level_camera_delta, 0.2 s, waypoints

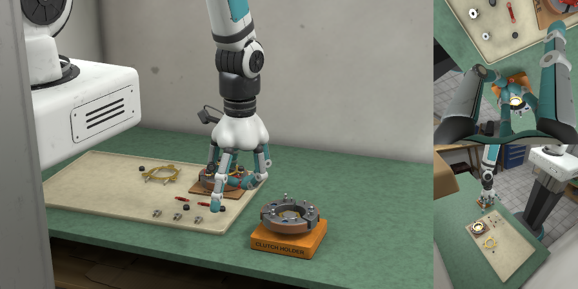R 31 578 1252, -1 100 1, 98 1 -18, 6, tips 0 -10 132, 100 -33 140, 7 9 133, -7 9 133, -96 -31 142. Base. Camera 667, -1 37 93, 100 2 0

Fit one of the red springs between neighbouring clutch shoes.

R532497468499487500494t500503498i503499498m498497497r502497498l500500500
